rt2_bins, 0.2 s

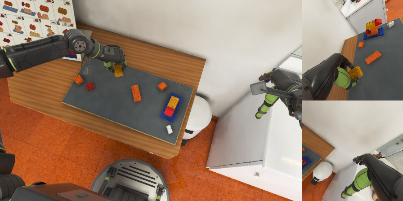R 488 -313 1064, 0 0 -100, 100 0 0, 96, tips 15 -12 123, 21 106 124, 4 106 125, -13 107 122, -28 104 102. L 545 181 853, 1 1 -100, -51 86 0, 15, tips 15 -25 124, 15 -66 125, 7 -44 63, -10 -42 56, -22 -42 51. Base. Camera 193 -85 1563, 34 12 -93, 32 -95 0

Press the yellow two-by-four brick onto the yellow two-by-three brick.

0 128 128 128 128 128 128 0 128 128 128 128 128 128 128 128 128 128 128 128 128 128 128 119 90 135 129 128 102 254 128 128 128 128 128 128 128 128 128 128 128 128 128 128 128 128 128 128
